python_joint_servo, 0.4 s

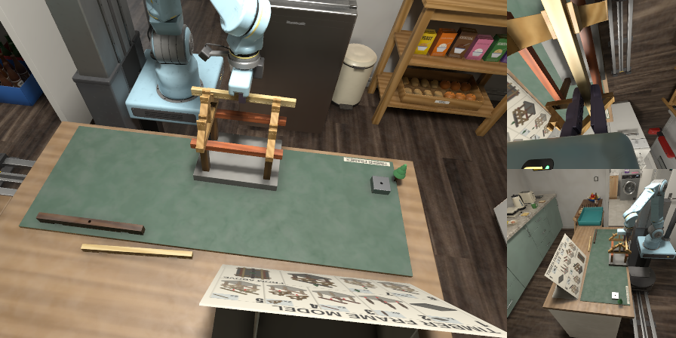R joints 84 11 40 109 -29 74 -60, 326 -305 210, 0 -1 -100, 2 100 -1, 11. Torso joints 478. Camera 396 -907 727, -3 60 -80, 99 11 4
arm.servo_j([1.464, 0.186, 0.705, 1.895, -0.501, 1.300, -1.050])
arm.gripper.move(0.011)
torso.move(0.478)

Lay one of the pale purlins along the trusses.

arm.servo_j([1.464, 0.183, 0.705, 1.898, -0.498, 1.299, -1.049])
arm.gripper.move(0.023)
